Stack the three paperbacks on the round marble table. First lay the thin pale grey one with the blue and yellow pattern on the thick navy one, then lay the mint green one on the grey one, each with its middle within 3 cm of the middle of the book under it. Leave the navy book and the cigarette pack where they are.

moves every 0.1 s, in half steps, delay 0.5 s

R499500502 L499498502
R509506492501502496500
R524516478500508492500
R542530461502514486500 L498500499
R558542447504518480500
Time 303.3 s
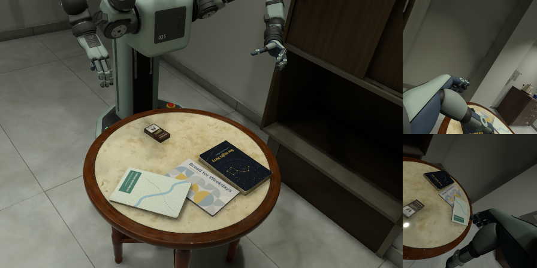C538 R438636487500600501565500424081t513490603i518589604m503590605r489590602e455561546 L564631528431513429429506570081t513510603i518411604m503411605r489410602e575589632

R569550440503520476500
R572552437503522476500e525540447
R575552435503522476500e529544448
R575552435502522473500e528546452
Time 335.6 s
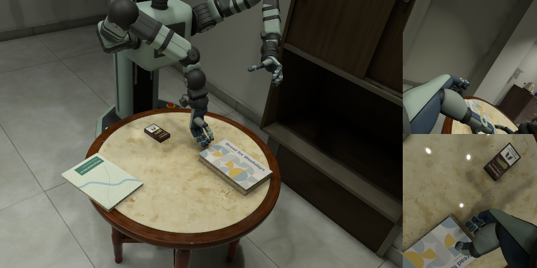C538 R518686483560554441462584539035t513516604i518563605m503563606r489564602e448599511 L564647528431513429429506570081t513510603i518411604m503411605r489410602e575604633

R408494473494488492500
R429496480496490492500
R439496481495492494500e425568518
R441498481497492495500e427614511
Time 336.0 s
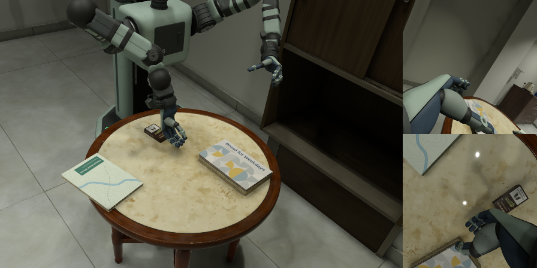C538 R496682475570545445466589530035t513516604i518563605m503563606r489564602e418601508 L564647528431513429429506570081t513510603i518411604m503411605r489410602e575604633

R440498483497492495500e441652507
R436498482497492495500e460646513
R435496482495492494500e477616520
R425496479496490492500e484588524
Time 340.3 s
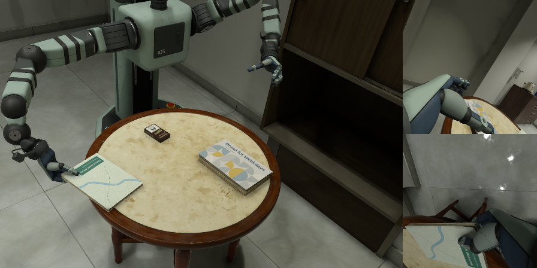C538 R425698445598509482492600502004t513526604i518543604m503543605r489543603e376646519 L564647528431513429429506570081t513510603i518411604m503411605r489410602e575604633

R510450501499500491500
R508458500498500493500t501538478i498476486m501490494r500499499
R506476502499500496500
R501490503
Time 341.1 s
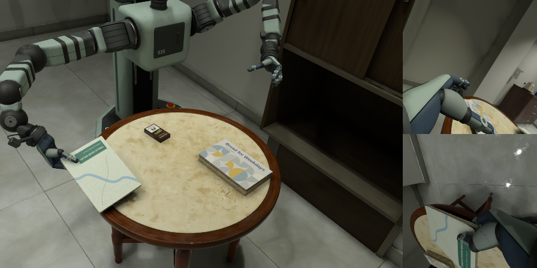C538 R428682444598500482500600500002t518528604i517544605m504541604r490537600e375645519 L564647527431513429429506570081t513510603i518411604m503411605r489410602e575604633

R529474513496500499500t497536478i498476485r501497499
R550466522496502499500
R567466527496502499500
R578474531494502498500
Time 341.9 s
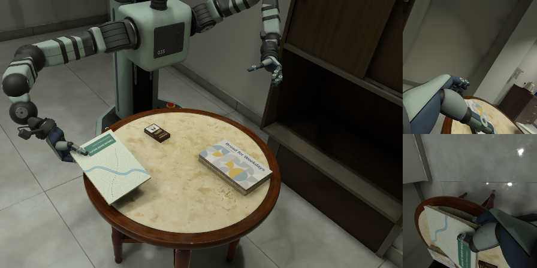C538 R436677447598500481500600498002t518528604i517544605m504541604r491537601e374647521 L564647527431513429429506570081t513510603i518411604m503411605r489410602e575604633

R587496536492502498500t495536478
R587498538494502498500
R587498538494502500500
R587498536494502500500
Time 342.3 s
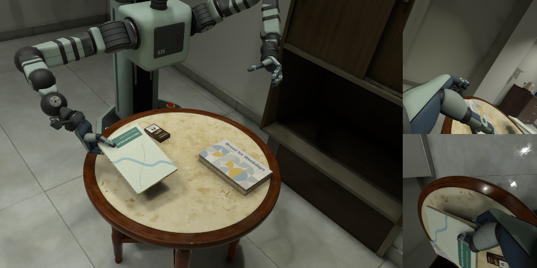C538 R454674455598499480500600495002t517528604i517544605m504541604r490537601e372650524 L564647527431513429429506570081t513510603i518411604m503411605r489410602e575604633

R587496536494502498500
R587496538494502498500
R587496538494502498500t495537478i498476486m501491495r501496498
R587498538494502500500
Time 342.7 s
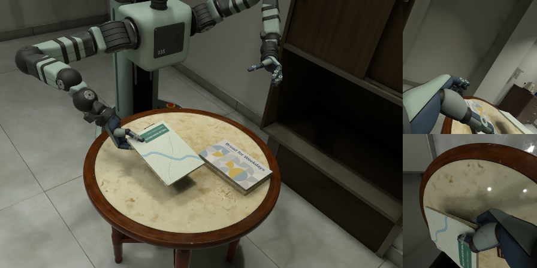C538 R473674462598498479500600490002t516528604i517544605m504541604r490537601e374648521 L564647527431513429429506570081t513510603i518411604m503411605r489410602e575604633

R587498536494502500500
R582504534t494537478
R571510533499500502500e578478466
R551516524506502506500
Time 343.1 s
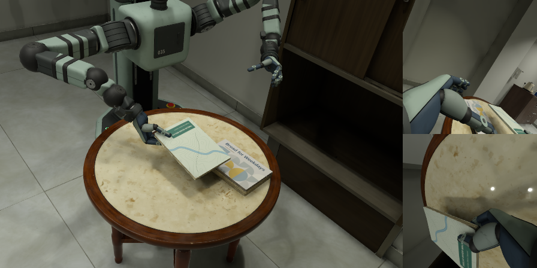C538 R492674470597497477500599486002t516528604i517544605m504541604r490537601e382640512 L564647527431513429429506570081t513510603i518411604m503411605r489410602e575604633

R531524514515502511500
R515526507522502515500
R505526504526502519500t494537478r501494497
R499522502522502524500
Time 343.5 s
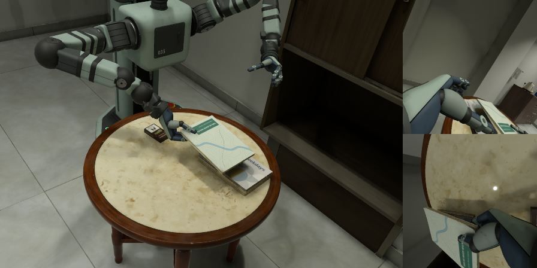C538 R511675477597497476499599484002t515528604i517544605m502541604r490538601e398631503 L564647528431513429429506570081t513510603i518411604m503411605r489410602e575604633

R499520502516502528500m503490494r502492496
R500518500512502529500t496537478m503489493r504488494
R500518500509500530500
R500514500508500528500t498536479m502488493r505485492
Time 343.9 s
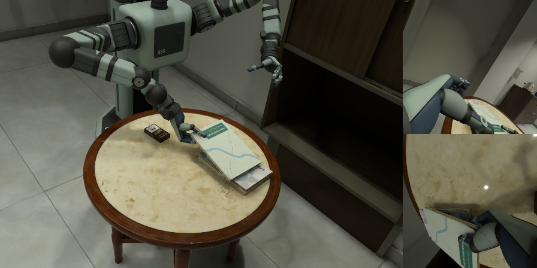C538 R517681480596510475489599497002t514528604i517544605m502541605r490538601e410627499 L564647528431513429429506570081t513510603i518411604m503411605r489410602e575604632

R501510503507500523500t499535480r502486492
R501510503505502518500i498479487r501485491
R500508500503500516500t504537480i498481489m500489494r503484490
hold
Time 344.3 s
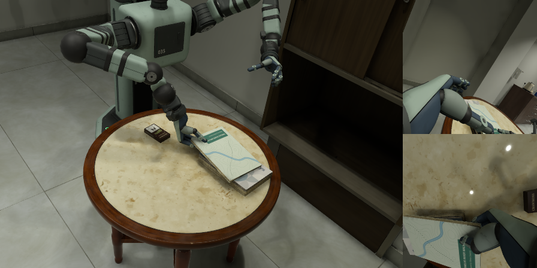C538 R517687480592532476469595508003t510528604i517544605m503543606r489543604e419622498 L564647528431513429429506570081t513510603i518411604m503411605r489410602e575604633

Rt507539479i498483490m500492495
hold
Rt510539480m503491495r505483490
R499504504500500506500t507532487i498487493m502493496r504488494
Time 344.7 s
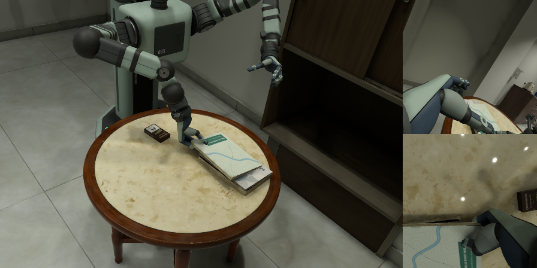C538 R517689480586546477455589512003t505525603i517541604m505542605r490543604e428618498 L564647528431513429429506570081t513510603i518411604m503411605r489410602e575604632

Rt502511497i499495498m500498499r501495498
Rt499500500i499500500m498500500r499500500
Rt499500500i500501500m499501500r501501500
Rt500501500i500502500m499502500r501502500
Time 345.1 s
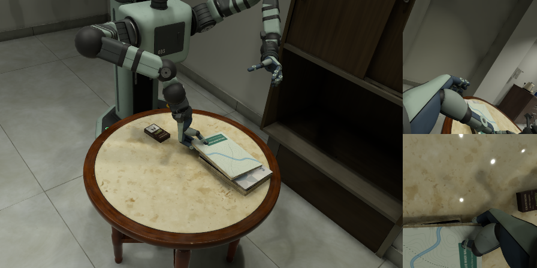C538 R517690480585548478454588512003t504525603i518541604m502542605r487543604e429617499 L564647528431513429429506570081t513510603i518411604m503411605r489410602e576604632

R500500500t500501499
Rt500500499i500505501m499504500r500504499
Rt503497500i500512502m500508500r500508500
Rt507495501i500519502m500513500r500512499
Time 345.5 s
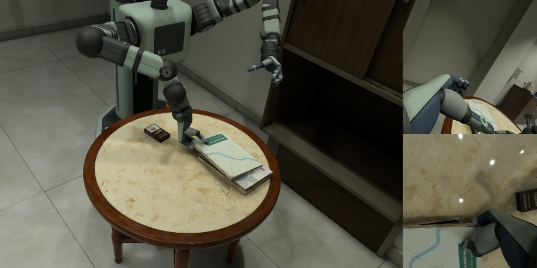C538 R517690480584549478453587512007t504522603i517541604m502542606r487543604e430617499 L564647528431513429429506570081t513510603i518411604m503411605r489410602e575604632

Rt510492501i500526502m501513500r501512499
Rt506493501i500525501m501513500r501512499
Rt503497500i500510500m502508500r502509499
Rt501500500i500499500
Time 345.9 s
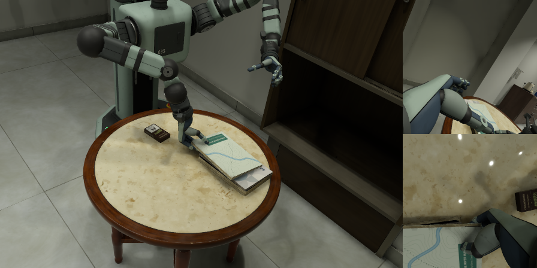C538 R517690480584550478452587513010t503520603i517541603m501545605r487546603e431617499 L564647528431513429429506570081t513510603i518411604m503411605r489410602e575604632

Rt501502500i500495501r501502500
Rm500502500
Rt500502500m500502500
R497500501
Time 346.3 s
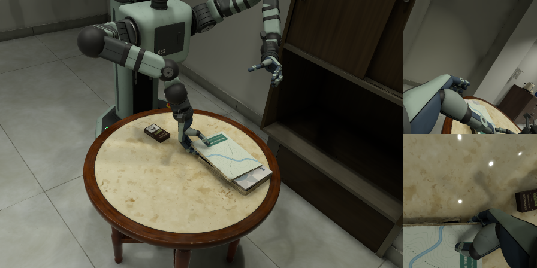C538 R517690480584550478451587513038t512513604i517567605m502560605r488560603e431617499 L564647528431513429429506570081t513510603i518411604m503411605r489410602e575604633

R497502501m500503500
R496502501
R491502503
R482500505
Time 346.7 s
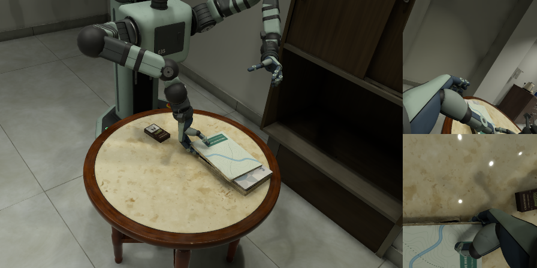C538 R517690480584550478452587513036t513514604i517564605m503562605r490564602e431617499 L564647528431513429429506570081t513510603i518411604m503411605r489410602e575604633

R475500507m500505501
R470502508
R472502508
R479502506m500505501
R488502505
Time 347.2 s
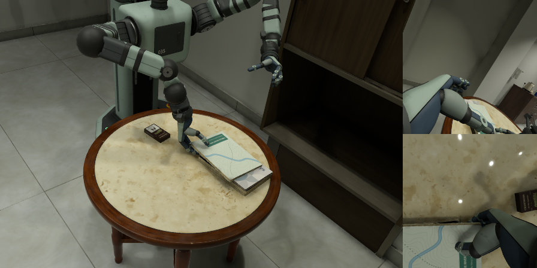C538 R516690480584550478452587512034t513515604i517563606m503561605r490564602e430617499 L564647528431513429429506570081t513510603i518411604m503411605r489410602e575604633

Rm500506501
hold
hold
R493500508m500506501
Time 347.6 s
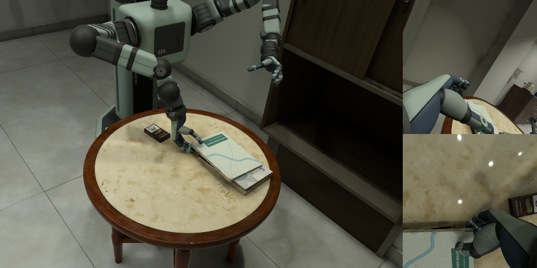C538 R511690482584550478452587512035t513515604i517563606m503562605r490564602e425617499 L564647528431513429429506570081t513510603i518411604m503411605r489410602e575604632

R489500513500504500500m500507501
R498498520500512500500
R507494523500522500500
R518492524501530498500
R522490524501532498500
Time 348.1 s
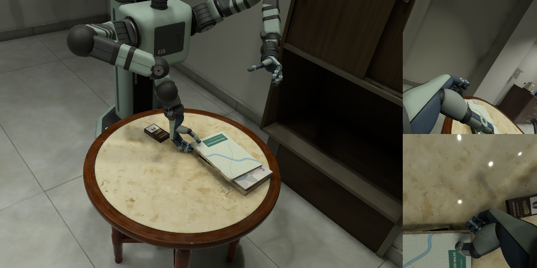C538 R510690482584550478452587512035t513515604i517563606m503562605r490564602e424617499 L564647528431513429429506570081t513510603i518411604m503411605r489410602e576604632

R522488524500534500500m500499500
R522486524500534500500m500496500
R524486524500534500500m500495500
R523488522501534498500m500496499
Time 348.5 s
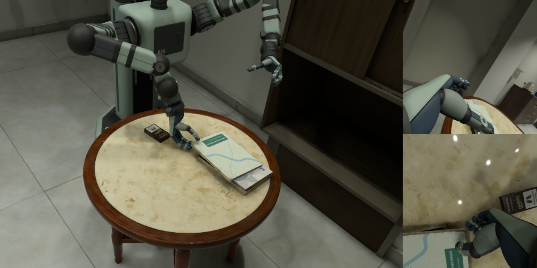C538 R509690485581550470453587517036t513515604i517563606m504565606r490564602e425616499 L564647528431513429429506570081t513510603i518411604m503411605r489410602e575604632

R523488522499534497500e557498512
R523490520500532500500e556536496
R522492511500524500500e545566483
R515496498500516500500e531572480
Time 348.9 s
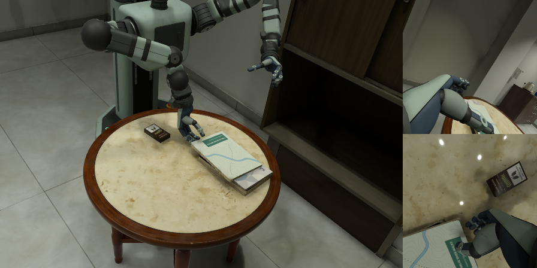C538 R513688489571550451459587528037t513515604i517563606m504567606r490564602e435612501 L564647528431513429429506570081t513510603i518411604m503411605r489410602e575604633

R512498487500510500500e523534495
R512500481e513500504
R516496476e510484509
R519498474e512482510
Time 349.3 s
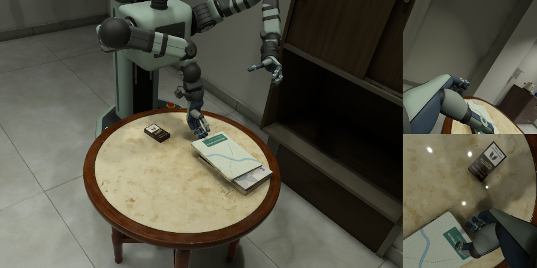C538 R518685493557550435467587537035t513515604i517563606m504563605r490564602e447613502 L564647528431513429429506570081t513510603i518411604m503411605r489410602e575604633

R519498474e513478512
R515498478e513484511
R511498487e508492507
hold
